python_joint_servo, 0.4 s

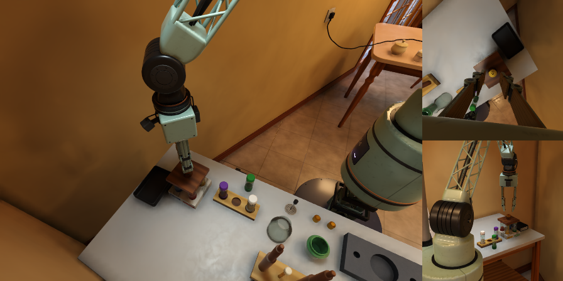R joints -35 43 99 0 39 168, 687 456 209, 0 0 -100, 73 -68 0, 46. Torso joints 153. Camera 416 755 771, 32 -56 -76, -88 -47 -2
arm.servo_j([-0.607, 0.745, 1.725, -0.003, 0.678, 2.933])
arm.gripper.move(0.046)
torso.move(0.153)

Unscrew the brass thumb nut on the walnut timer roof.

arm.servo_j([-0.606, 0.786, 1.744, -0.004, 0.612, 2.933])
